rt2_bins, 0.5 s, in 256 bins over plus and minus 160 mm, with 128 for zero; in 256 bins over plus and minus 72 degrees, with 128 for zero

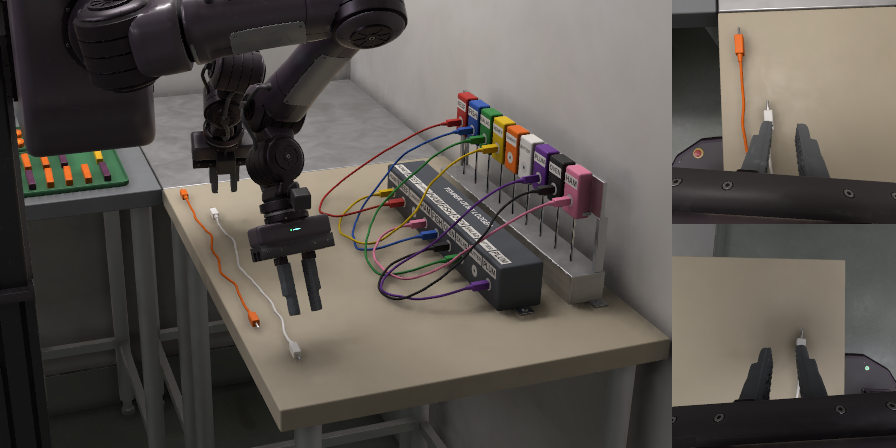R 301 -233 69, 5 -47 -88, -99 -11 0, 23. L 309 253 69, 9 46 -88, 99 -17 1, 23. Base. Camera -130 -1575 812, 31 86 -40, 94 -34 0

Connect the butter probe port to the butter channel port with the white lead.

0 113 127 124 128 128 119 202 115 133 123 128 128 138 202 128 128 128
